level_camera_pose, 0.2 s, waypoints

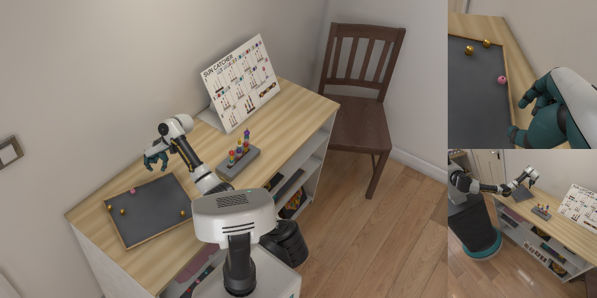R -251 1157 1017, 0 100 -9, -100 0 0, 16, tips 15 25 124, 15 69 125, 6 43 74, -10 40 66, -22 39 60. Base. Camera 2063, 0 72 70, 100 0 0
R437789504500600491400500500016t500500500i500500500m500500500r500500500l500500500 B500500500

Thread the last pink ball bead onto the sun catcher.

R425792499501600492400500496016i501500500
